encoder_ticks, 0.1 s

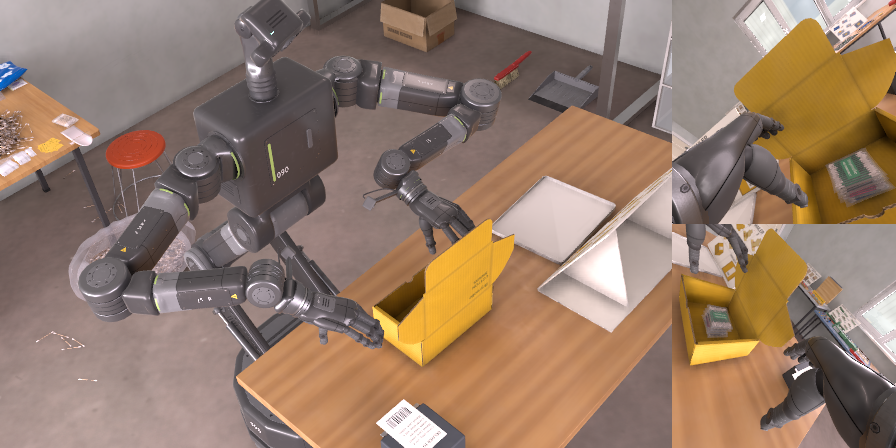R joints 78 72 -76 118 79 -43 9, 471 -230 168, 14 14 -98, 77 61 20, 96, tips 15 -10 123, 21 103 125, 4 105 125, -12 106 122, -28 100 105. L joints 81 37 -91 131 14 -93 92, 471 80 164, 43 -1 -90, -90 2 -43, 96, tips 15 11 123, 21 -105 125, 4 -105 125, -13 -106 122, -28 -104 103. Torso joints 265. Base. Camera 1273 -872 1381, -58 47 -66, 70 71 -11
2933,2871,1184,3392,2947,1556,2156,96,15,-10,123,21,103,125,4,105,125,-12,106,122,-28,100,105,2965,2469,1010,3542,2203,993,3089,96,15,11,123,21,-105,125,4,-105,125,-13,-106,122,-28,-104,103,265,0,0,2048

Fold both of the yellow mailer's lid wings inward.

2905,2892,1188,3420,2856,1600,2310,75,15,5,124,21,93,125,4,93,125,-12,95,122,-28,89,109,2944,2626,976,3612,2091,1130,3086,79,15,-1,124,21,-93,126,4,-92,125,-13,-94,122,-28,-96,107,266,0,0,2048
